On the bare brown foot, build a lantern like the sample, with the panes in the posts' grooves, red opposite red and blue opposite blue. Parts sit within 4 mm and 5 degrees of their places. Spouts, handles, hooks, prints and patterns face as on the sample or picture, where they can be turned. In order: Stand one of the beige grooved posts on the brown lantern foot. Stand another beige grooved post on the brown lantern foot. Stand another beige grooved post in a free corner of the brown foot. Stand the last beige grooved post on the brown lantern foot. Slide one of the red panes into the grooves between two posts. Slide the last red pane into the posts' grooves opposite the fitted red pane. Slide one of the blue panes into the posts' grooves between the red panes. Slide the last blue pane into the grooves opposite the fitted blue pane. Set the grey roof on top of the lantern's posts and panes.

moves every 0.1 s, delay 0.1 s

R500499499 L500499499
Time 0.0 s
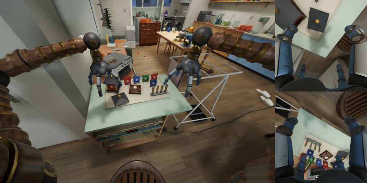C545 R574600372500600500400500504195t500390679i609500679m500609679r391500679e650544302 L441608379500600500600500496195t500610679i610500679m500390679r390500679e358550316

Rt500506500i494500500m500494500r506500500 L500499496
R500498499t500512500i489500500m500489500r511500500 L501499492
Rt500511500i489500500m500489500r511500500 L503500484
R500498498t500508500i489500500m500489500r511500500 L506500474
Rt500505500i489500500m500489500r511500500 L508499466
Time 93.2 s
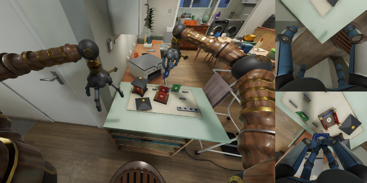C545 R563604424498600502400498507002t500491678i510500678m499512678r488502678e617550334 L447608351500600500600500496195t500610679i610500679m500390679r390500679e352549309

R473498472500482501500e502503500
R475510474499482501500e502508500
R482524481499483501500
R490532489500484501500
R496530495500488501500
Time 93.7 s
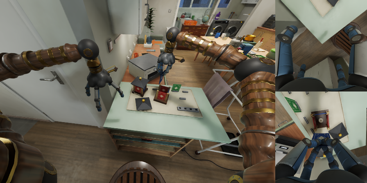C545 R551608412497600501403498476002t500491678i510500678m499512678r488502678e620552332 L447608351500600500600500496195t500610679i610500679m500390679r390500679e352549309

R499522498500493500500
R500515498500497500500e498507502
R500510498500499500500
R501505499t499527480m503463470
hold
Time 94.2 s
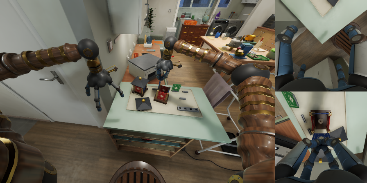C545 R550619411497600501407497463002t500491678i510500678m499512678r488502678e621558332 L447607351500600500600500496195t500610679i610500679m500390679r390500679e352549309

hold
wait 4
R502500499t499527480r537496471
R504501500
R503503501
R501505500
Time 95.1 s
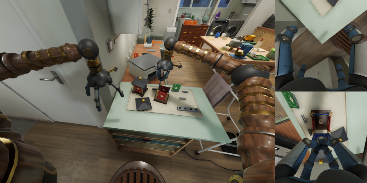C545 R551620412497600501407497463002t500491678i510500678m499512678r488501678e621559332 L447607351500600500600500496195t500610679i610500679m500390679r390500679e352549309

R500506499
R501505498
R501504498
R500503499
hold
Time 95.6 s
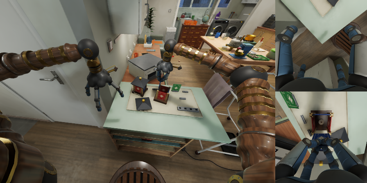C545 R551624412497600501407497463002t500491678i510500678m499512678r488501678e621561332 L447607351500600500600500496195t500610679i610500679m500390679r390500679e352549309

R501500499
hold
Rt499528480i462500469m504463471
R500500499
R500504499
R500511498
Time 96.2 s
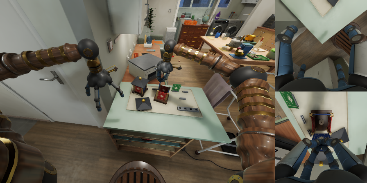C545 R551624412497600501407497463002t500491678i510500678m499512678r488502678e621561332 L447607351500600500600500496195t500610679i610500679m500390679r390500679e352549309

R500522498501500500500e499510501
R500530498 Le502499502
R501533498501500499500
R501533498
R500531498501501500500
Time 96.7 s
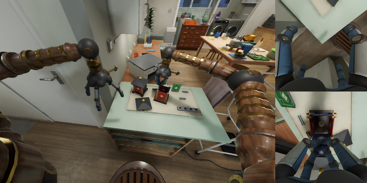C545 R551637412498600502407498463002t500491678i510500678m499512678r488501678e622566332 L447607351500600500600500496195t500610679i610500679m500390679r390500679e352549309

R500523498t499522485i470500478m503471479r529496479
R500515498t500508496i489500494m501489494r511498494
R501509499t500499500i501500500m500501500r499500500
Rt500499500m500501500
Rt500499499i501500499m500501499r499500499
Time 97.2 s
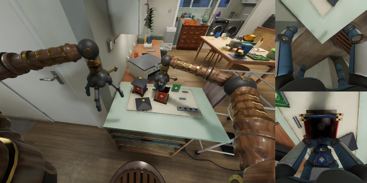C545 R551649411498600502407499464005t500489679i511500679m499513679r487502679e622574331 L447608351500600500600500496195t500610679i610500679m500390679r390500679e352549309

R500500499t500498499i502500499m501501499r499499499
R500500499t500494499i506500499m501505499r495499499
Rt500489500i510500500m502511500r489498500
Ri510500501m501511501r489498501
Ri506500501m501505501r495499501
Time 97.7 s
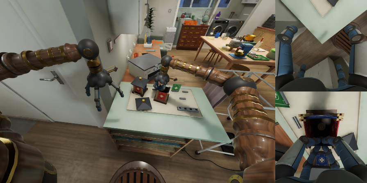C545 R551650411498600502407499464013t500484678i516500678m499517678r483502678e622574331 L447608351500600500600500496195t500610679i610500679m500390679r390500679e352549309

Rm500500501
hold
Rr501500500
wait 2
R500494499
R500487499500499500500t500497500i504500500m500503500r497500500
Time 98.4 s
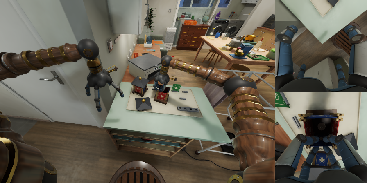C545 R551650411498600502407499464027t500477678i523500679m500523679r476500679e622574331 L447608351500600500600500496195t500610679i610500679m500390679r390500679e352549309

R500477498500497500500t500496500i505500500m500504500r496500500
R497469497500495500500i504500500m500504500e498483502
R490467492500492500500
R481471486500489499500
R472486481499488499500
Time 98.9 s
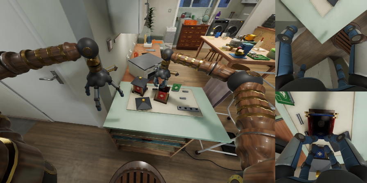C545 R549636410498600502410499457035t500473678i528500679m500527679r473500679e622566332 L447606351500600500600500496195t500610679i610500679m500390679r390500679e352548309

R465502476499487499500e486502509
R461512474499487499500e485506509
R460517473499487500500e483508510
R461520473499486500500
R463518474500486500500
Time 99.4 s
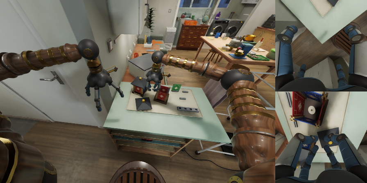C545 R530638397499600501423500436035t500473678i528500679m500528679r473500679e616567336 L447607351500600500600500496195t500610679i610500679m500390679r390500679e353549309

R468518477500488500500
R475517482499491500500
R485514489500495500500
R495510495500497500500e495503502
R499505497e497502501
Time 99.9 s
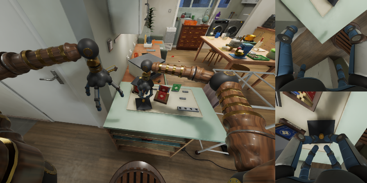C545 R514647387500600500437500422035t500473678i528500679m500528679r473500679e608573340 L447607351500600500600500496195t500610679i610500679m500390679r390500679e353548309

Re497503501
R501499499
hold
hold
hold
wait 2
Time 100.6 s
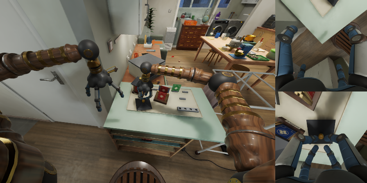C545 R513650386500600500438500421035t500473678i528500679m500528679r473500679e607574340 L447608351500600500600500496195t500610679i610500679m500390679r390500679e353549309

R502499499
hold
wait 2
R500505499
R500511499
R500519500
